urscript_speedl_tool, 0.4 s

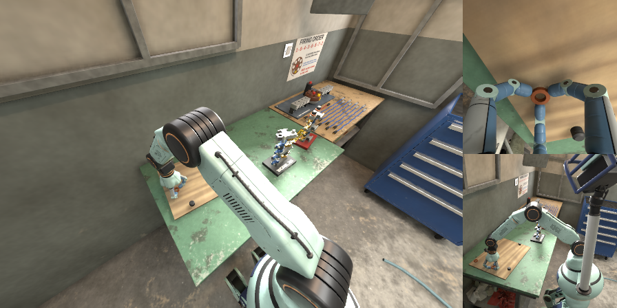R -281 700 405, 0 100 0, 95 0 -31, 29, tips 0 -22 132, 20 11 132, -20 11 132. Base. Head -37 47. Camera 709, 0 73 69, 100 0 0

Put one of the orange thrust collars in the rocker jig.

speedl(in_tool([0.001, 0.001, -0.010, 0.00, 0.00, 0.00]), a=5)
rq_move(212)
set_thumb([0.000, 0.005, -0.002])
set_index([-0.002, -0.001, -0.001])
set_middle([0.002, -0.003, -0.002])
set_base([0.000, 0.000, 0.000])
set_head([0.00, 0.00])
